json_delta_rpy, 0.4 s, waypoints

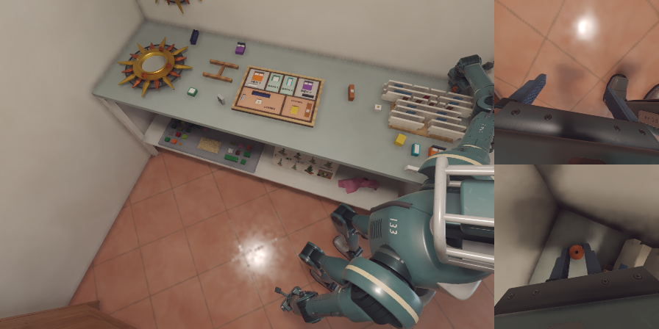R 162 -884 825, -22 -41 -88, -87 49 -1, 27. L 95 375 295, -1 1 -100, 0 -100 -1, 110. Base. Camera 305 382 1796, 31 -26 -91, -72 -69 -5

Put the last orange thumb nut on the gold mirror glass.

{"right": {"position": {"x": -0.2, "y": 0.1, "z": 7.3}, "grip": 0.14}, "left": {"position": {"x": 0.2, "y": -0.2, "z": 0.0}}}
